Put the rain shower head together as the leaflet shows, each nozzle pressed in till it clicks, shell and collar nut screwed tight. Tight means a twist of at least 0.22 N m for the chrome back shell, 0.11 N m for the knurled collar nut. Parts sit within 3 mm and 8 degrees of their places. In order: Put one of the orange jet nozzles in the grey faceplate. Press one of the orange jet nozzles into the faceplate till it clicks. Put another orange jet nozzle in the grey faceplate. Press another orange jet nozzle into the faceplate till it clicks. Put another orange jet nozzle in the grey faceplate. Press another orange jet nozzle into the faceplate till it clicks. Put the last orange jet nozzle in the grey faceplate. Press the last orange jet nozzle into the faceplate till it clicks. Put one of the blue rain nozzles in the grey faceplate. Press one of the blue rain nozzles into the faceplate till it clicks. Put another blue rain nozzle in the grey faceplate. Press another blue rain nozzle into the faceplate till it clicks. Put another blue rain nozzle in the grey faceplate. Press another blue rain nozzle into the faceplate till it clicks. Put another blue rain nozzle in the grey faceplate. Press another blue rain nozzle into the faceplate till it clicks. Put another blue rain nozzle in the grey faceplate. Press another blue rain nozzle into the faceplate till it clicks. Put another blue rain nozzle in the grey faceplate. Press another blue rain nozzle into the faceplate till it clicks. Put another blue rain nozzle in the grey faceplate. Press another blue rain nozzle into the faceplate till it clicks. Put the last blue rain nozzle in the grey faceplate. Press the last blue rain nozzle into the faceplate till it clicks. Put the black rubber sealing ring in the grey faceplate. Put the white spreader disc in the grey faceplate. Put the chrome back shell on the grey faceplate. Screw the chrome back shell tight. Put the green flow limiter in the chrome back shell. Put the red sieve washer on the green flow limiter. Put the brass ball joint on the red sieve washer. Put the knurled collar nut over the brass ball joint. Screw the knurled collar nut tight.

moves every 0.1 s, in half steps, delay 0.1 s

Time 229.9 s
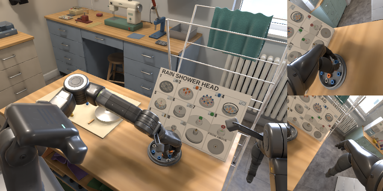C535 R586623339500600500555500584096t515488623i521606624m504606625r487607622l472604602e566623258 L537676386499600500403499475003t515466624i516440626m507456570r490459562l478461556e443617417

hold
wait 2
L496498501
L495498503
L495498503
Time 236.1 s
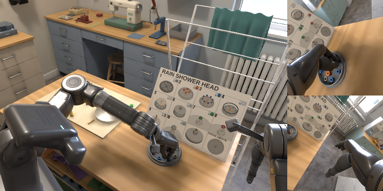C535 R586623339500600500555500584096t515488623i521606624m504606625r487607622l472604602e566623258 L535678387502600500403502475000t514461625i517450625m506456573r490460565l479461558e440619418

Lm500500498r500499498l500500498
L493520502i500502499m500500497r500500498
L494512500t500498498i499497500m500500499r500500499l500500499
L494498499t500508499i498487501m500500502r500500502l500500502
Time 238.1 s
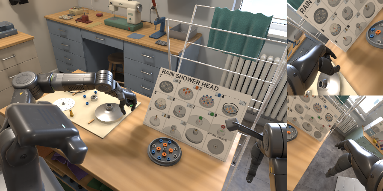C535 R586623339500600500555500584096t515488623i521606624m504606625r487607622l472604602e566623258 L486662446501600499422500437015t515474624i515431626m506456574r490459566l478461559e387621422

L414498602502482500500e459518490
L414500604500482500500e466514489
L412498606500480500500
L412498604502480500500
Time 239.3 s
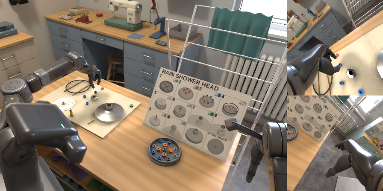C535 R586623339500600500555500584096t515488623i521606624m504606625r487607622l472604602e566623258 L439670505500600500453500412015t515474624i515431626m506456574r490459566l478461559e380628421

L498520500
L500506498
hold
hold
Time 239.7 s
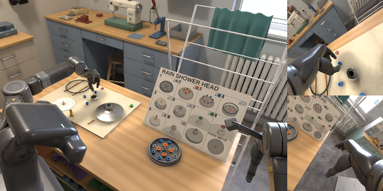C535 R586623339500600500555500584096t515488623i521606624m504606625r487607622l472604602e566623258 L438674505500600500455500411015t515474624i515431626m506456574r490459566l478461559e380629421

L501496496
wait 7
L503496495
hold
hold
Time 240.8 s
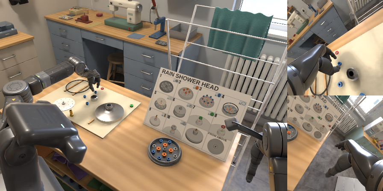C535 R586623339500600500555500584096t515488623i521606624m504606625r487607622l472604602e566623258 L439674505500600500455500411015t515474624i515431626m506456574r490459566l478461559e380629421

hold
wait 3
L497512497
L495528497
L497530497
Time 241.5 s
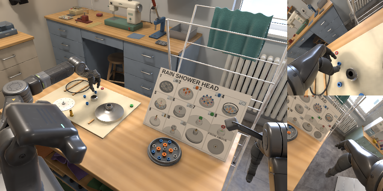C535 R586623339500600500555500584096t515488623i521606624m504606625r487607622l472604602e566623258 L438677505500600500455500411015t515474624i515431626m506456574r490459566l478461559e379630421

L499518498500502500500
L500506498
hold
hold
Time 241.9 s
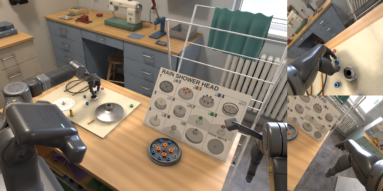C535 R586623339500600500555500584096t515488623i521606624m504606625r487607622l472604602e566623258 L438680505500600500454500411015t515474624i515431626m506456574r490459566l478461559e379630421

hold
Lt500496500i500506500
hold
Lt501496500i501506499
Lt500496500i501506499
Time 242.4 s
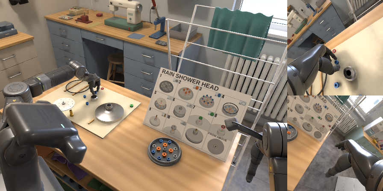C535 R586623339500600500555500584096t515488623i521606624m504606625r487607622l472604602e566623258 L438680505500600500454500411009t515470624i515437626m506456574r490459566l478461559e379630421

Li501505500
Lt500497500
Lt500496500
Lt500497499i500503498m500500499r500500499
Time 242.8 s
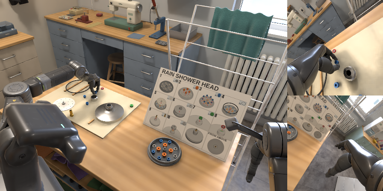C535 R586623339500600500555500584096t515488623i521606624m504606625r487607622l472604602e566623258 L438680505500600500454500411004t515468624i516440626m506456574r490459566l478461559e379630421

L499486498m500500497r500500497l501500498
L499466498t501496499i501506499
L504442493m500500497r500500497l501500497
L513424483m500500498e502474500
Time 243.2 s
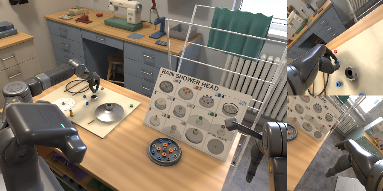C535 R586623339500600500555500584096t515488623i521606624m504606625r487607622l472604602e566623258 L439672504500600500454500411004t515467624i516441626m506456571r491459563l479461557e379629421

L533424459500502502500
L557436430
L577460408
L586482398500502500500
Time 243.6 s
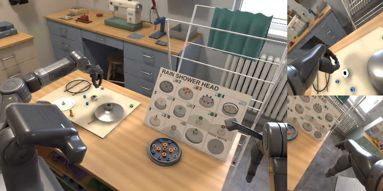C535 R586623339500600500555500584096t515488623i521606624m504606625r487607622l472604602e566623258 L449662492500600500453500412004t515468624i516442626m506456570r491459562l479461556e378625420

L588494394e510486501
L587498394498502500500
L589496392
L589498392498502500500
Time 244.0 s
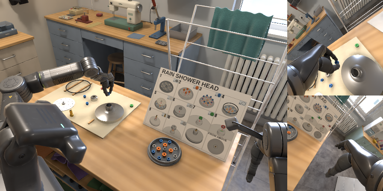C535 R586623339500600500555500584096t515488623i521606624m504606625r487607622l472604602e566623258 L467661470500600500452500412004t515468624i516442626m506456570r491459562l479461556e382622421

L588498394e551474511
L588496394500502500500
L588496394500502500500
L589498392
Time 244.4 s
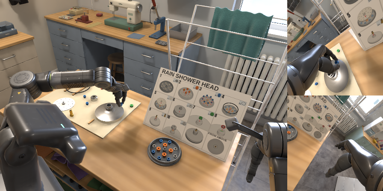C535 R586623339500600500555500584096t515488623i521606624m504606625r487607622l472604602e566623258 L486661448500600500451500413004t515468624i516442626m506456570r491459562l479461556e394617423

L588498394498502500500e592470503
L588498394e598464496
L586498396500502500500e601470490
L587496394e609478484
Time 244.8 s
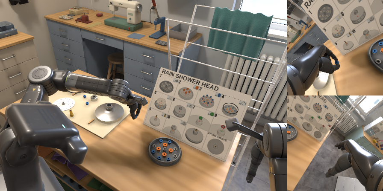C535 R586623339500600500555500584096t515488623i521606624m504606625r487607622l472604602e566623258 L505661426500600500450500413004t515468624i516442626m506456570r491459562l479461556e414611422

L581510399500502500500e608488480
L574524409e599492475
L556540432498502500500
L533554459498504500500
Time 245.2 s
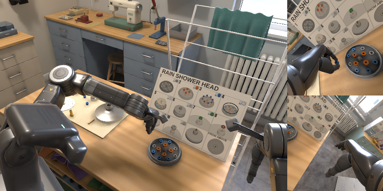C535 R586623339500600500555500584096t515488623i521606624m504606625r487607622l472604602e566623258 L520666407499600500449500414004t515468624i516442626m506456570r491459562l479461556e435609418

L513554483
L500542494
L496524499500500498500
L498510500
